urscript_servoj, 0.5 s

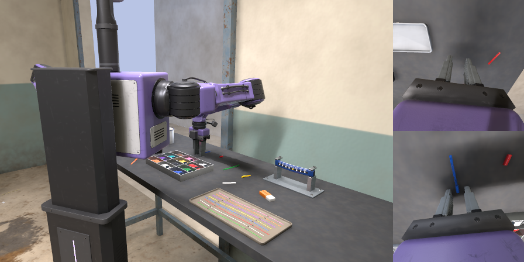R joints 93 37 70 98 -66 -85 -69, 501 -140 13, 0 0 -100, -45 -89 0, 30. L joints 113 58 53 95 -54 -85 14, 524 339 67, 0 -1 -100, 67 75 -1, 30. Torso joints 710. Base. Camera -700 -559 434, 91 33 -24, 34 -94 0
servoj([1.6248, 0.6519, 1.2143, 1.7081, -1.1452, -1.4761, -1.1967]) # right
rq_move(173) # right
servoj([1.9708, 1.0202, 0.9165, 1.6602, -0.9466, -1.4817, 0.2393]) # left
rq_move(174) # left
set_torso([0.710])
set_base([0.000, 0.000, 0.0000])

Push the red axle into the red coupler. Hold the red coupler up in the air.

servoj([1.6625, 0.6762, 1.2136, 1.7323, -1.1108, -1.5005, -1.1796]) # right
servoj([1.9419, 0.9954, 0.9305, 1.5640, -0.9208, -1.4975, 0.1006]) # left
